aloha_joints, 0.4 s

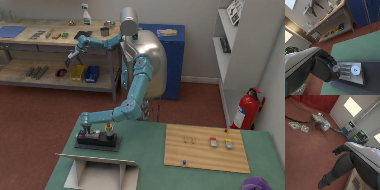R joints 29 47 -16 118 40 -90 30, 471 -315 249, 0 0 -100, 100 0 0, 96, tips 15 -12 123, 21 106 124, 4 106 125. L joints 62 64 -82 89 111 -49 -63, 438 305 122, -1 1 -100, -31 95 1, 27, tips 16 -26 124, 23 -68 126, 6 -67 125. Torso joints 450. Base. Camera 338 1417 1283, -19 -75 -64, -97 25 -1
[1.088, 1.109, -1.425, 1.549, 1.930, -0.861, -1.093, 0.28, 0.016, -0.026, 0.124, 0.023, -0.068, 0.126, 0.006, -0.067, 0.125, 0.502, 0.818, -0.272, 2.064, 0.698, -1.563, 0.531, 1.00, 0.015, -0.012, 0.123, 0.021, 0.106, 0.124, 0.004, 0.106, 0.125, 0.450, 0.000, 0.000, 0.000]

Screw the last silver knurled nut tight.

[1.101, 1.228, -1.538, 1.836, 1.273, -0.548, -0.001, 0.28, 0.016, -0.025, 0.124, 0.023, -0.067, 0.126, 0.006, -0.068, 0.125, 0.504, 0.818, -0.273, 2.064, 0.697, -1.564, 0.532, 1.00, 0.015, -0.012, 0.123, 0.021, 0.106, 0.124, 0.004, 0.106, 0.125, 0.450, 0.000, 0.000, 0.000]
